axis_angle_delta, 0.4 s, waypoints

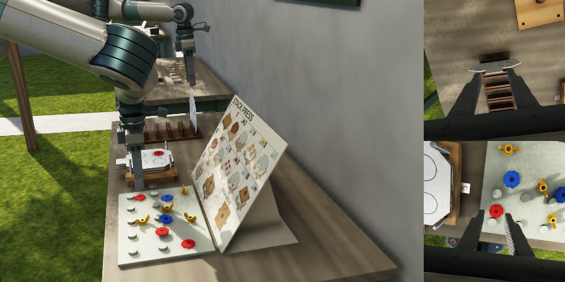R 449 -93 65, 0 0 -100, 1 -100 0, 40. L 689 396 228, 8 0 -100, 0 -100 0, 52. Base. Camera 451 -1146 596, 19 91 -37, 98 -21 -2

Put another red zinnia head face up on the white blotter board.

right position: -0.2 -0.5 -4.5; rotation: -0.12 -0.12 -0.98 0.4
left position: 0.0 0.0 0.0
base: 0.0 0.0 0.0
